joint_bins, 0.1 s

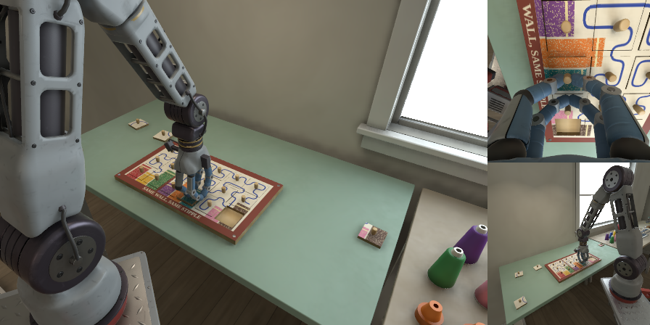R joints 55 13 137 -2 30 2, 505 -291 40, -2 0 -100, 57 -82 -1, 6, tips 18 -12 147, 18 10 146, -18 6 145, -18 -5 146. Torso joints 335. Base. Camera -123 -160 604, 74 -32 -59, -39 -92 1

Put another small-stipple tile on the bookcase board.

129 128 129 129 127 126 0 128 128 128 128 128 128 128 128 128 128 128 128 128 128 128 128
